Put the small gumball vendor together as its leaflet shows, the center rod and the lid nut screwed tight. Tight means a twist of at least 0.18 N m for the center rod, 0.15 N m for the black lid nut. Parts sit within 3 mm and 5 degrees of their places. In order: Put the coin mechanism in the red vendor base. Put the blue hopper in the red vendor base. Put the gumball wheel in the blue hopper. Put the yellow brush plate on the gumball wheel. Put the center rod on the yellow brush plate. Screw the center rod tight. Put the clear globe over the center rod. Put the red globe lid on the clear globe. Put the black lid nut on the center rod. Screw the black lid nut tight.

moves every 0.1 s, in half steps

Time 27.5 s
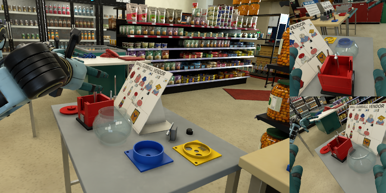C518 R459530384498519598594534495111t519434631i519566631m481566631r481434631e393556325 L410541514575517436434511426112t519566631i519434631m481434631r481566631e322570502

R498498499 L498500499
R498492499 L498494499
R498480499e502482501 L498480499e502482501
R497462501e500464500 L497462501e502464501
R497450501e500450500 L497450501e500448500
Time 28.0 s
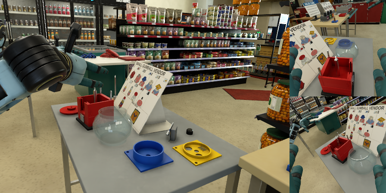C518 R459526384498519598594534495111t519434631i519566631m481566631r481434631e394554325 L410537514575517436434511426112t519566631i519434631m481434631r481566631e322568502

R497450501e497448501 L497450501e499446497
R498462499e499460502 L498462499e499458497
hold
R498492499
hold
hold
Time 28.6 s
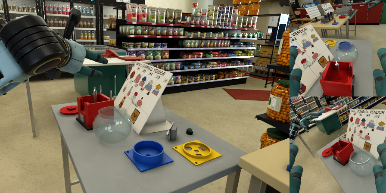C518 R459521384498519598594534495111t519434631i519566631m481566631r481434631e393547325 L410532513575517436434511426112t519566631i519434631m481434631r481566631e322560502

B501499502
L497498501 B505495511
B512489524
B520482539
B527476551
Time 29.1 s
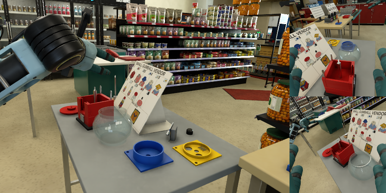C518 R465520389492520598594534501111t519434631i519566631m481566631r481434631e404547326 L408532515579517441439511422112t519566631i519434631m481434631r481566631e322560498

B532472561
B536469569
B539467575
B541465578
B542465579
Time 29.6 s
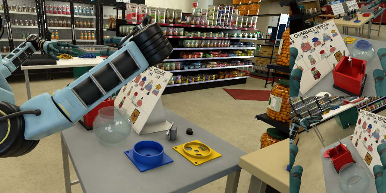C518 R491520411468519593591534524111t519434631i519566631m481566631r481434631e447547335 L405532519591517462460511409112t519566631i519434631m481434631r481566631e324560482

B541466577
B538468572
B533471564
B528475554
B522480543
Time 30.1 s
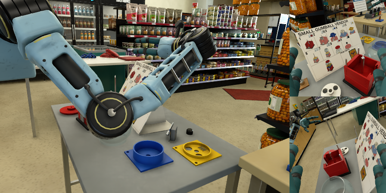C518 R510521439446519582582535546111t519434631i519566631m481566631r481434631e485547354 L400532523597518485483511402112t519566631i519434631m481434631r481566631e331560466

B515486530
B508493516
hold
hold
hold
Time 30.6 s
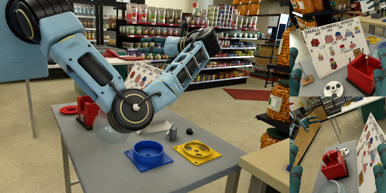C518 R513520446442519579579534550111t519434631i519566631m481566631r481434631e493547360 L398532524598517491489511401112t519566631i519434631m481434631r481566631e333560463

hold
hold
hold
hold
hold
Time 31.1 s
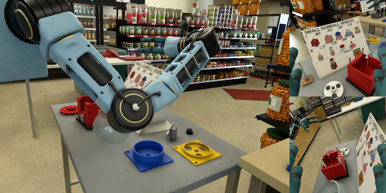C518 R513520446442519579579534550111t519434631i519566631m481566631r481434631e493547360 L398532524598517491489511401112t519566631i519434631m481434631r481566631e333560463

E498503
E486517
E470536
E461547
E468538
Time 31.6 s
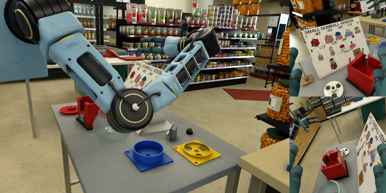C518 R513520446442519579579534550111t519434631i519566631m481566631r481434631e493547360 L398532524598517491489511401112t519566631i519434631m481434631r481566631e333560463

hold
hold
hold
hold
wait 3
Rt500496498i500504498m500504498r500496498
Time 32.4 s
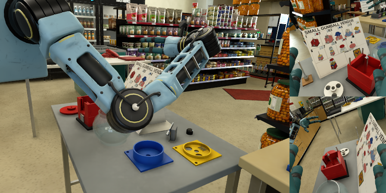C518 R513520446442519579579534550111t519434631i519566631m481566631r481434631e493547360 L398532524598517491489511401112t519566631i519434631m481434631r481566631e333560463

Rt500486493i500514493m500514493r500486493
Rt500478487i500523487m500523487r500477487
Rt500477484i500524484m500524484r500476484
Ri500517487m500517487r500483487
hold
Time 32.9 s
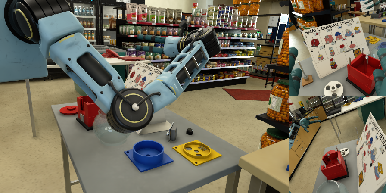C518 R513520446442519579579534550111t519408615i519592615m481592615r481408615e493547360 L398532524598517491489511401112t519566631i519434631m481434631r481566631e333560463

hold
hold
R505496494488522504500t500504503i500495503m500495503r500505503 L488484496506502513500
R515492487474544508500t500513508i500487508m500487508r500513508 L477468494512506528500
R530488477455568516500t500513508 L469452490515510546500
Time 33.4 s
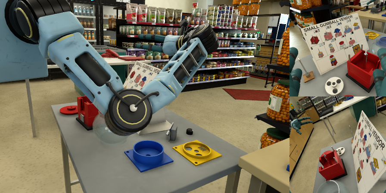C518 R515520445453525584584540535111t519416620i519586619m481586619r481414619e493546357 L397529523596526490486513402112t519566631i519434631m481434631r481566631e331559466

R546486471441580524500t500512508i500488507m500488507r500512507 L469444490511512555500
R556490469434586531500t500511507i500488507m500488507r500512507e523434428 L476440490502510559500
R562496470435588535500t500512508i500488508m500488508r500512508 L485438493495508557500
R561504472438590538500t500513505i500488507m500488507r500512507 L491440494487506545500
R556512476442592540500t500513503i500489505m500489505r500511505 L494444495487504533500
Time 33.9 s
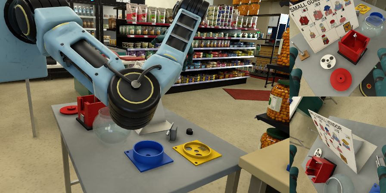C518 R528520440495558581572559462111t519435631i519570629m481570629r481430629e497534342 L392518522578560483475505403112t519566631i519434631m481434631r481566631e319542486

R548524482448594541500t500512501i500489503m500489503r500511503 L495460493
R541534486452596540500t500512500i500490501m500490501r500510501e538418496
R535546491460598540500t500512500i500486501m500486501r500514501e536446524 L498490497498500501500
R531554496466600538500t500511500i500487500m500487500r500513500e532478543
R523562501469602536500t500512500i500488500m500488500r500512500e529506563
